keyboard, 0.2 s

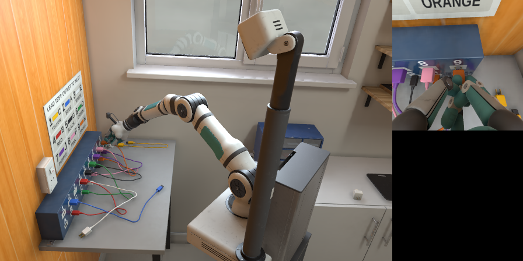R -421 844 1379, -76 65 0, 54 63 56, 22, tips 0 24 108, -23 9 81, 15 18 147, 5 -8 127, -27 -4 140. Base. Camera 944, 3 48 88, 100 -5 0

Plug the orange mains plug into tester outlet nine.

> d11 f4 w1 i1 q1 l3 z9 middle -1 0 0 ring -4 5 10 little 3 -1 3
